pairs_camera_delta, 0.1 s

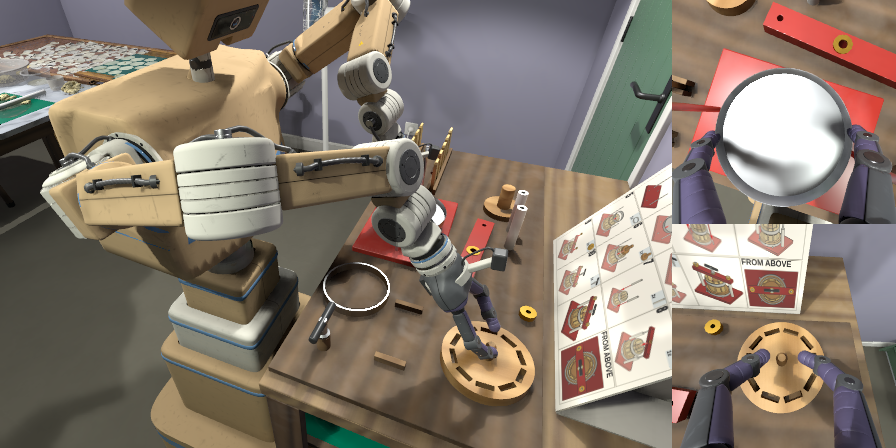R 229 165 592, 59 76 27, -38 56 -73, 32, tips 0 -24 146, 0 24 147. L 164 -31 879, 34 75 56, -4 61 -79, 126, tips 0 80 142, 0 -81 142. Base. Camera 1394, 0 -79 -61

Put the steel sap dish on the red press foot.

R: position x=+0 y=+0 z=+0 grip=+1 thumb thumb_x=+0 thumb_y=+0 thumb_z=+0 index index_x=+0 index_y=+0 index_z=+0 | L: position x=+0 y=+2 z=+1 rotation rx=-0.2 ry=+0.0 rz=+0.0 thumb thumb_x=+0 thumb_y=-22 thumb_z=+7 index index_x=+0 index_y=+35 index_z=+9 | base forward=+0 left=+0 turn_left=+0.0
